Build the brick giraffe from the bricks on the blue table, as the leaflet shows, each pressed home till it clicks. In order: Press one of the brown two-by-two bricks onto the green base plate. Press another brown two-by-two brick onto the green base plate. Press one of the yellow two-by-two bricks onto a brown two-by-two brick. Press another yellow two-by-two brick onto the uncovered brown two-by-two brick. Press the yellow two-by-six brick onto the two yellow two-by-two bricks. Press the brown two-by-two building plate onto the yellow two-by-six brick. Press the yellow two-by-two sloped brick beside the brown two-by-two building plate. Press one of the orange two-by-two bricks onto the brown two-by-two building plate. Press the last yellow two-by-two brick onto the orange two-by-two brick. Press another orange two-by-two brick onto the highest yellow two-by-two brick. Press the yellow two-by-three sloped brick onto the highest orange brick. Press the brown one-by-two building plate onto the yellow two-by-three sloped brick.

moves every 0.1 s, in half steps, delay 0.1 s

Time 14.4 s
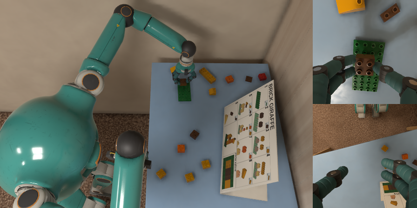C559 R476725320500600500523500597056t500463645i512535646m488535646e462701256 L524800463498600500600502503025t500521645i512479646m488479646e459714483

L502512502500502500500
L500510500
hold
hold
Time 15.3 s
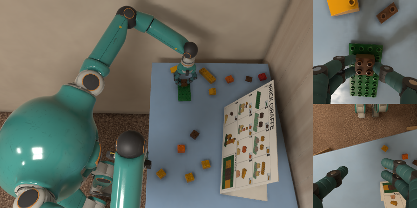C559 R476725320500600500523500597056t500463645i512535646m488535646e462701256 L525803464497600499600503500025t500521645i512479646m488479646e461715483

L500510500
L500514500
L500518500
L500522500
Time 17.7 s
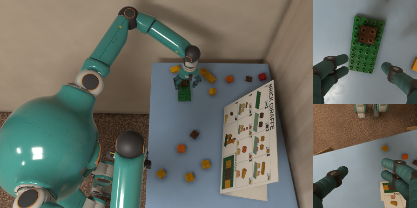C559 R476725320500600500523500597056t500463645i512535646m488535646e462701256 L527795449498600499599502516055t500537645i512464646m488464647e464715481

L510492395500468500500
L508496397500468500500
L510496399500468498500
L510498399500468500500
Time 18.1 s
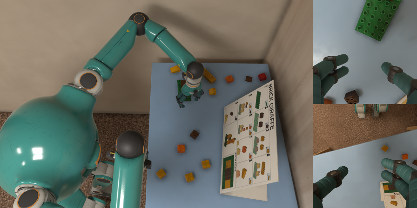C559 R476725320500600500523500597056t500463645i512535646m488535646e462701256 L529794426499600499592501539055t500537645i512464646m488464646e475718475

L508500399502468500500
L509502405502468498500e555508445
L508504413500468498500
L506510433500468498500
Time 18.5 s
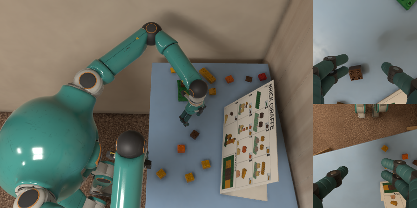C559 R476725320500600500523500597056t500463645i512535646m488535646e462701256 L531794404500600500580500560055t500537645i512464646m488464647e487721463

L504516453500470500500
L502512476500480500500
hold
hold
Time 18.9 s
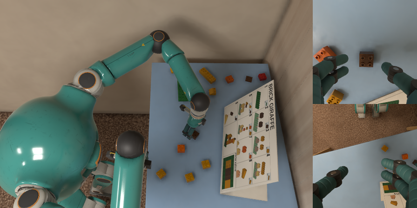C559 R476725320500600500523500597056t500463645i512535646m488535646e462701256 L531796393500600500566500575055t500537645i512464646m488464647e493723456

hold
hold
L508510499t500495500i500505500m500505500
L514522499500498500500
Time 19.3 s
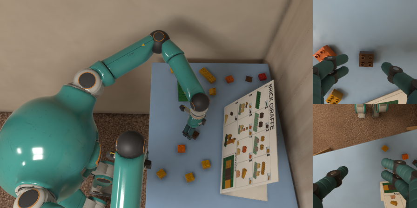C559 R476725320500600500523500597056t500463645i512535646m488535646e462701256 L532796393500600500566500575055t500537645i512464646m488464647e493723456

L510534499t500495500m500505500
L504538500t500495500i500505500m500505500
L500534500t500495500i500505500m500505500
L500526500t500495500m500505500
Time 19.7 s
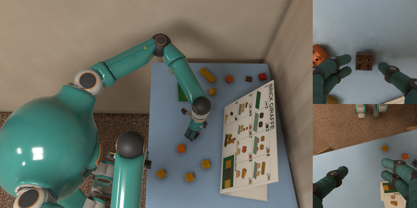C559 R476725320500600500523500597056t500463645i512535646m488535646e462702256 L534803393500600500565500576043t500530645i512470646m488471647e494726454

L498514500t500495500i500505500m500505500
Lt500495500i500504500m500505500
L500500500t500495500i500504500m500505500
Lt500495500i500504500m500505500
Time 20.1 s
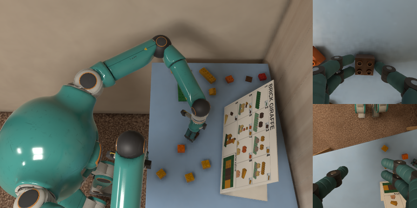C559 R476725320500600500523500597056t500463645i512535646m488535646e462701256 L533806393500600500565500576031t500524645i512476646m488476647e495728454

Lt500501500i500504500m500501500
Lt500495498i500503499m500504498
Lt500482493i500512496m500513495
Lt500471487i500520493m500521492
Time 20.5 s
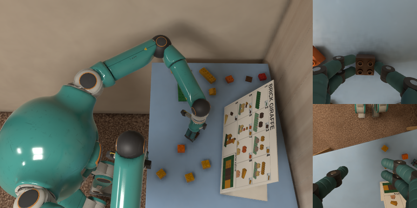C559 R476725320500600500523500597056t500463645i512535646m488535646e462701256 L533806393500600500565500576028t500523645i512478646m488478646e495728454

Lt500469485i500523491m500524491
hold
L500496500t500471486
L498476504
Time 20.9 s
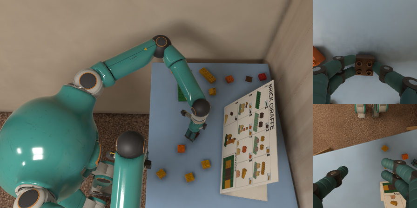C559 R476725320500600500523500597056t500463645i512535646m488535646e462702256 L533806393500600500565500576025t500520644i512478646m488478646e495728454

L497456514500502500500
L494450539500514500500
L490456565500530500500
L488470584500536502500
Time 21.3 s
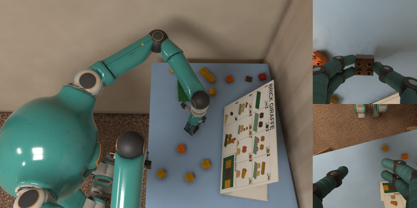C559 R476725320500600500523500597056t500463645i512535646m488535646e462702256 L532797399500600500571500571025t500520644i512478646m488478646e492724458

L487482592500538502500
L485492594500538500500
L485496594500538500500e442476548
L485500594500538502500
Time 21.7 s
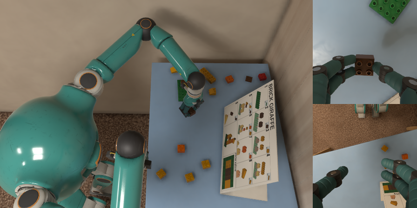C559 R476725320500600500523500597056t500463645i512535646m488535646e462702256 L529794419500600500588500548025t500520644i512478646m488478646e480720471

L487502592500538502500
L486506586500538500500
L489506575500538500500
L492514559500538500500
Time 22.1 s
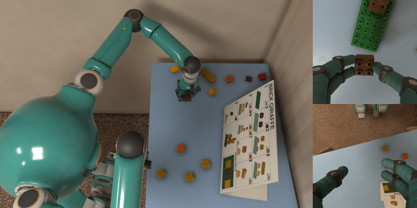C559 R476725320500600500523500597056t500463645i512535646m488535646e462701256 L526794439500600500598500521025t500520644i512478646m488478646e468716479

L494518541500534500500
L496512520500522500500
L499504506
hold
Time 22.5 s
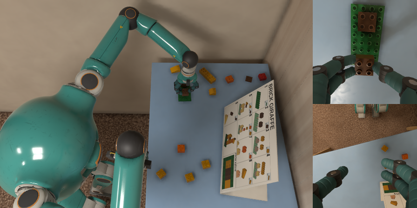C559 R476725320500600500523500597056t500463645i512535646m488535646e462701256 L525797446500600500600500500025t500520644i512478646m488478646e464715481

hold
L501512506502502502500
L501524510504504504500
L501526508
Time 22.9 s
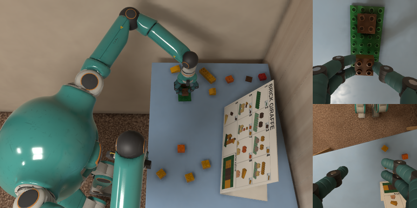C559 R476725320500600500523500597056t500463645i512535646m488535646e462701256 L525799447499600501600501499025t500520644i512478646m488478646e464715481

L500518504
L500510500
hold
hold
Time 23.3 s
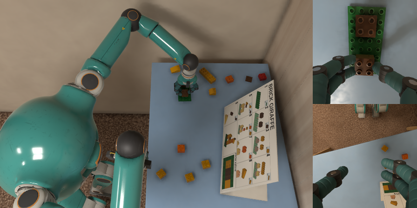C559 R476725320500600500523500597056t500463645i512535646m488535646e462701256 L525802448498600502600502499025t500520644i512478646m488478646e465716481

hold
L500504500
L500508500t500472486i500524490
L500508500
L500508500
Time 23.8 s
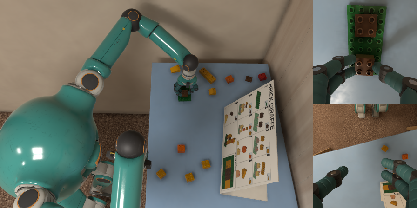C559 R476725320500600500523500597056t500463645i512535646m488535646e462701256 L525803448499600502600501499025t500521644i512478646m488478646e466717481

L500512502
L500514502
L500518500
L500522500
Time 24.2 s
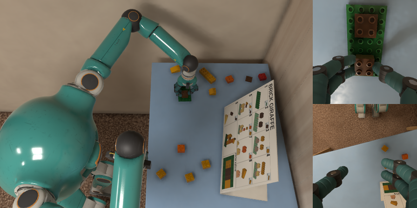C559 R476725320500600500523500597056t500463645i512535646m488535646e462701256 L525805447499600502600501499025t500520644i512478646m488478646e466717480

hold
Lt500472486i500523492
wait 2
L500512502t500485494i500512496m500513496
L500506502t500501500i500501500m500501500
L500504500t500501500i500499500m500499500
L500502500t500502500i500498500m500498500
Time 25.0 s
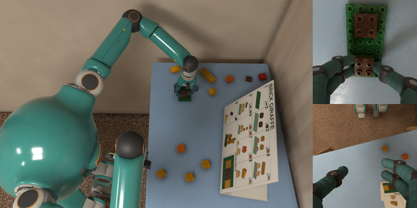C559 R476725320500600500523500597056t500463645i512535646m488535646e462701256 L526805448498600502600502499027t500521644i512477646m488477646e466717480

Lt500503500i500497500m500497500
Lt500507500i500494500m500494500
Lt500509501i500494500m500494500
Lt500506501i500496500
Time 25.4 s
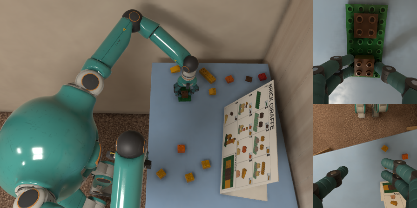C559 R476725320500600500523500597056t500463645i512535646m488535646e462701256 L526805448498600502600502499035t500525644i512473646m488474646e466717480

L500496500t500505501i500496500m500496500
L500474498t500506500i500494500m500494500
L503452490
L508456459500498500500t500504500
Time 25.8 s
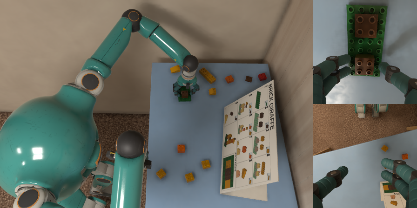C559 R476725320500600500523500597056t500463645i512535646m488535646e462701256 L526803447499600502600501499048t500533645i512468646m488468646e466717481

L515470424500494500500
L519484404500494500500e553510467
L521490400500494500500e558510460
L521492400500492500500e560510454
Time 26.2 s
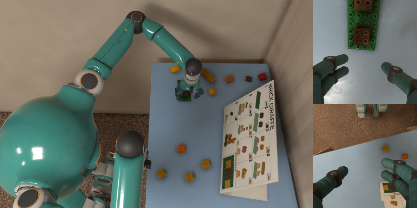C559 R476725320500600500523500597056t500463645i512535646m488535646e462701256 L528796433499600502600501502055t500537645i512464646m488465646e472717477

L521494402500492500500e560514450
L521496400500492498500
L519498400498494498500
L521496402498494498500
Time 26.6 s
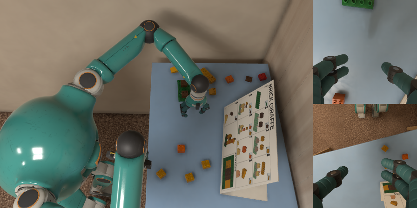C559 R476725320500600500523500597056t500463645i512535646m488535646e462701256 L533794411499600502600501508055t500537645i512464646m488465646e485720466

L521496400500494500500
L521496400500492500500
L521498400500492498500
L519500402500494498500e538506418
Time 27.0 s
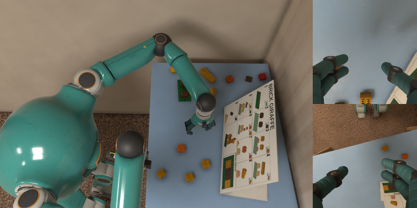C559 R476725320500600500523500597056t500463645i512535646m488535646e462701256 L537793389499600501599501513055t500537645i512464646m488465646e496724450

L519500402498494498500e534504414
L519502408498492498500
L516506416500492500500
L512512435500494498500
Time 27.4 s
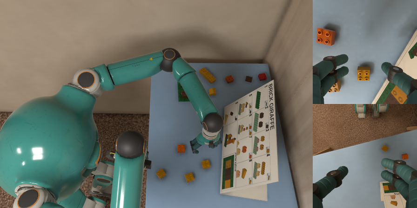C559 R476725320500600500523500597056t500463645i512535646m488535646e462701256 L541793368500600500598500518055t500537645i512464646m488465646e504726432

L508516455500494498500
L504512478
hold
hold
